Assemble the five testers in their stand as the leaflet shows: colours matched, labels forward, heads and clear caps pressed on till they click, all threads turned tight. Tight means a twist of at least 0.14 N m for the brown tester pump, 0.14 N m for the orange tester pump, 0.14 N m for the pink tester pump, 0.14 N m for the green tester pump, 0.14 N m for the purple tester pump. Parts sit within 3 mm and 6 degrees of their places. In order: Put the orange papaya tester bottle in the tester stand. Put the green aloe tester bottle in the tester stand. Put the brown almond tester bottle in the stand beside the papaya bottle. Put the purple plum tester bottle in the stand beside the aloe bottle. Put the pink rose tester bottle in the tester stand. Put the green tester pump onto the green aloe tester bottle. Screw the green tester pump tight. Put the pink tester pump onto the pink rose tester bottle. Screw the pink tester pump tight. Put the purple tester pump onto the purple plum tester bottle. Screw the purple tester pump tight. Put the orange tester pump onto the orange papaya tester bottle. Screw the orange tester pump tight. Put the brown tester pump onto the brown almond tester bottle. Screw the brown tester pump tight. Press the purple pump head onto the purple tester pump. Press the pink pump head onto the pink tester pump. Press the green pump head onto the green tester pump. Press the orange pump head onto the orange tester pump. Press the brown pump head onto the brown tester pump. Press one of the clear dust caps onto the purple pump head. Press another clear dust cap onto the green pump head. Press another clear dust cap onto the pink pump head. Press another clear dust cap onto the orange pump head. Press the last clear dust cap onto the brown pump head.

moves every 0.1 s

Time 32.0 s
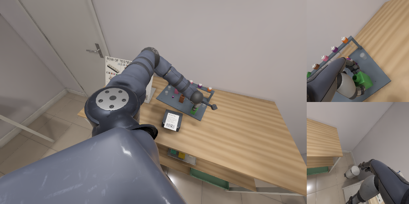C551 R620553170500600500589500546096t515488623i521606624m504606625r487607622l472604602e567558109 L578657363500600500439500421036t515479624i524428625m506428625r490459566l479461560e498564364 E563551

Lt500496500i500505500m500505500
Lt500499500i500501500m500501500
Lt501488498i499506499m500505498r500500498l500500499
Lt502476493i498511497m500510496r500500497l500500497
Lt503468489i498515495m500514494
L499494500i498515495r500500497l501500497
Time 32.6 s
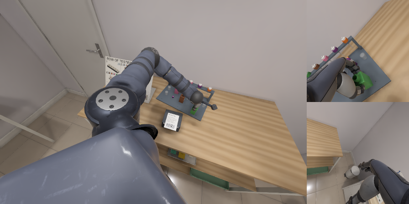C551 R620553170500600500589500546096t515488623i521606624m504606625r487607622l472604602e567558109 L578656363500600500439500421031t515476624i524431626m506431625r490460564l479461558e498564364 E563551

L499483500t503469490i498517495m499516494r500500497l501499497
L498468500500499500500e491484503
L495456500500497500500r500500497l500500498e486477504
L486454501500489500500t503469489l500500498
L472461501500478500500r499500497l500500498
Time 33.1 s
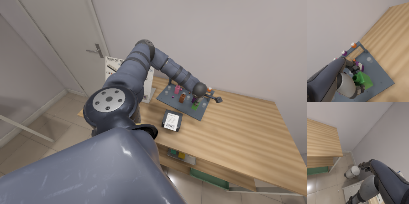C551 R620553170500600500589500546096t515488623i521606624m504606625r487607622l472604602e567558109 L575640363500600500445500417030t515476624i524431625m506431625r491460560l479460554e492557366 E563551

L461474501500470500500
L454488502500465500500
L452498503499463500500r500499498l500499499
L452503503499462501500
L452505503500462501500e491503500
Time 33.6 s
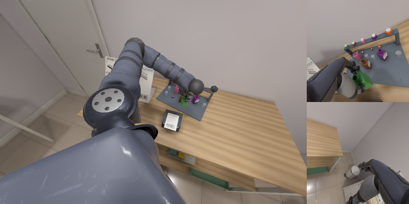C551 R620553170500600500589500546096t515488623i521606624m504606625r487607622l472604602e567558109 L552633364501600500503500400030t515476624i524431625m506431625r490459557l478459552e482556367 E563551

L452505502500463501500e487502500
L451505502500463501500r500498499l500499499e483502500
L451505502500462501500
L451505503500462501500
L451504503500462501500
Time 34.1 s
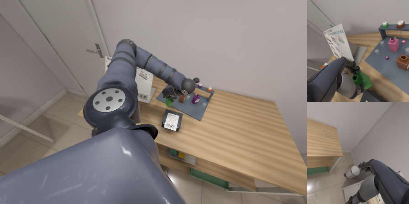C551 R620553170500600500589500546096t515488623i521606624m504606625r487607622l472604602e567558109 L527635365501600501565500424030t515476624i524431625m506431625r490457556l478458551e472557366 E563551

L451504503500462500500
L452505502500462500500
L452504502500463501500
L451504503499463501500
L452504503499463500500
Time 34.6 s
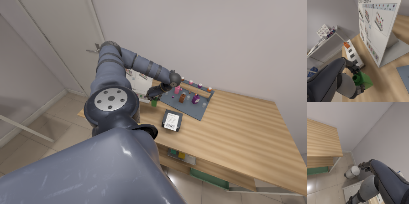C551 R620553170500600500589500546096t515488623i521606624m504606625r487607622l472604602e567558109 L501637366500600501599500483030t515476624i524431625m506431625r490457556l478458551e455558362 E563551

L452504503500463500500
L452503502500463501500
L452503502500463501500
Re499500500 L452504502500463500500e464498478
L453504503500463500500e465499476
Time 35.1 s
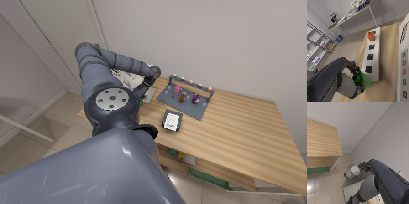C551 R620553170500600500589500546096t515488623i521606624m504606625r487607622l472604602e567558109 L478639367499600501590500544030t515476624i524431625m506431625r490457556l478458551e435556353 E563551

L453503503500464500500e468499476
L452503503500464500500e470498475
L452504502500463500500e474499475
L452504502500463500500e476499476
L461508502500470500500e484502481
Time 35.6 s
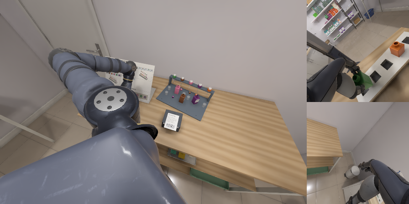C551 R620553170500600500589500546096t515488623i521606624m504606625r487607622l472604602e567558109 L450641369499600500535500594030t515476624i524431625m506431625r490457556l478458551e420555339 E563551

L476515501500482501500t502469489
L490514501500493501500
L498507501500498500500
hold
hold
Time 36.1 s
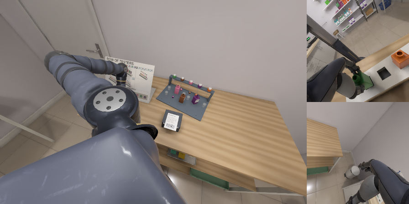C551 R620553170500600500589500546096t515488623i521606624m504606625r487607622l472604602e567558109 L443646369499600500519501598030t515476624i524431625m506431625r490457556l478458551e419556338 E563551

hold
hold
L500504499
L500508499501500499500
L500511499
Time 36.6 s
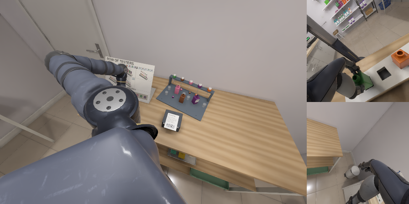C551 R620553170500600500589500546096t515488623i521606624m504606625r487607622l472604602e567558109 L444647369499600500519500598030t515476624i524431625m506431625r490457556l478458551e419557338 E563551

L500512500
L500512500
L500512500
hold
L500502500
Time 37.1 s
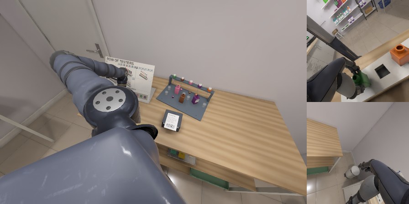C551 R620553170500600500589500546096t515488623i521606624m504606625r487607622l472604602e567558109 L444653369500600500519500598030t515476624i524431625m506431625r490457556l478458551e421557340 E563551

hold
hold
Lt502476493i499512497m500511496
L500500500t500492498i500504499m500504499
Lt500501500i500499500m500499500
L500497500t500502500i500498500m500498500
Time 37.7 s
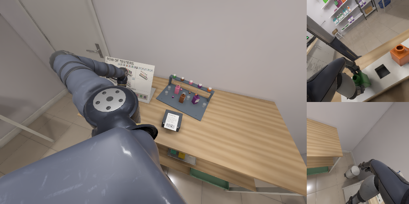C551 R620553170500600500589500546096t515488623i521606624m504606625r487607622l472604602e567558109 L444653369500600501519500598032t514478624i524431625m506430625r490457556l478458551e421557340 E563551

L500487500t500503500i500497500m500497500e494500494
L502476500500499500500t500503500i500496500m500496500e490498489
L513471502500496500500t500505500i500495500m500495500r500502504l500501504e495498495
L527474505500492500500t500503500m500497500r500501504l500501503e503499504
L542485508500488500500r500502507l501502506e511503512
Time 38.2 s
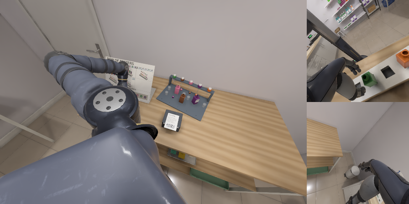C551 R620553170500600500589500546096t515488623i521606624m504606625r487607622l472604602e567558109 L448643370500600501515499599042t514482624i524425625m506425625r490458558l478459552e419556338 E563551

L552495510499485500500t501500500l500501503e520505521
L557499511499483500500r500500504e524504523
L557500511500483500500r500500502l500500502e525504522
L556500510500483499500t500499500r500500502
L556500510500483499500
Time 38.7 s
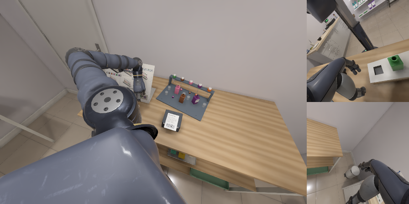C551 R620553170500600500589500546096t515488623i521606624m504606625r487607622l472604602e567558109 L475641375499600500486500599044t515483624i524424625m506424625r490459564l478460557e431558349 E563551

L556500510500484499500r500500502l501500502
L556500510501484499500
L556500511501483500500
L556500510500483500500
L556500510500483499500
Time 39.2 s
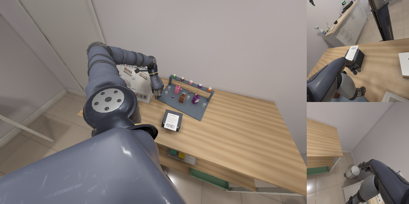C551 R620553170500600500589500546096t515488623i521606624m504606625r487607622l472604602e567558109 L508641381499600499454500589043t515482624i524424625m506424625r490459566l479460559e448557360 E563551

L556500510501484499500
L556500511501484499500e535498512
L556500511501483499500e537497510
L556500511501483499500
L556500510501483500500
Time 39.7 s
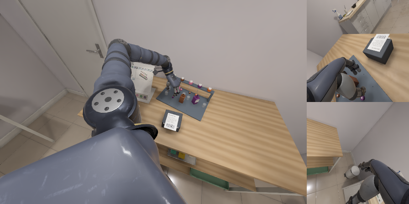C551 R620553170500600500589500546096t515488623i521606624m504606625r487607622l472604602e567558109 L538641386500600499430500571043t515482624i524424625m506424625r490459566l479460559e468557366 E563551

L556500510501483499500
L553502510501485499500
L536510507501489499500
L519516504501494500500
L505514503
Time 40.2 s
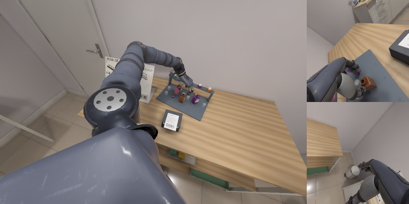C551 R620554170500600500589500546096t515488623i521606624m504606625r487607622l472604602e566558109 L560644390499600500415500553043t515482624i524424625m506424625r490459566l479460559e484560366 E563551

hold
hold
L500500499500500499500
L500500499
hold
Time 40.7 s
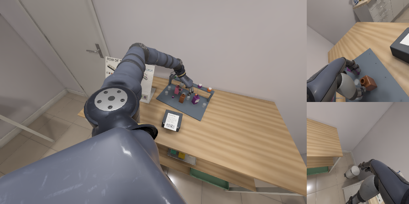C551 R620553170500600500589500546096t515488623i521606624m504606625r487607622l472604602e567558109 L561646391500600500415500553043t515482624i524424625m506424625r490459566l479460559e486561366 E563551

hold
hold
L500507501t500503500i500498500m500497500
L500514501
L500519501500499500500
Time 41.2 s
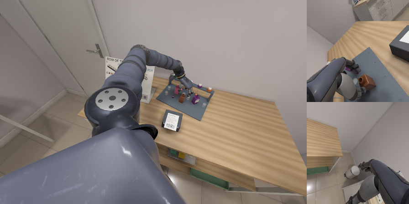C551 R620553170500600500589500546096t515488623i521606624m504606625r487607622l472604602e567558109 L560650391500600500415500553047t515484624i524422625m506422625r490459566l479460559e487562366 E563551

L500519501t500501500
L500518500
L500514500
L500508500
L500503500
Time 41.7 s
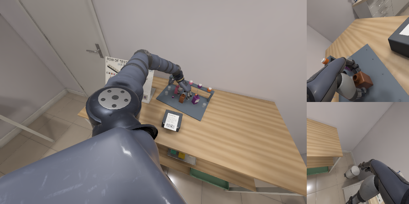C551 R620553170500600500589500546096t515488623i521606624m504606625r487607622l472604602e567558109 L560657391500600500415500552048t515485624i524422625m506421625r490459566l479460559e490567365 E563551

hold
hold
Lt500495500i500504500m500504500
Li500505500m500505500
Lt500495500i500505500m500505500
Lt500496500i500505500m500505500
